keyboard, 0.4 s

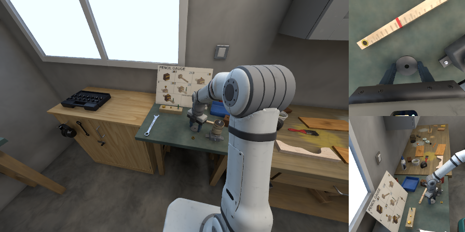R 133 546 518, 0 100 0, 69 0 -72, 52. Camera 558, 0 65 76, 100 0 0

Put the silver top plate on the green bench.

> z18
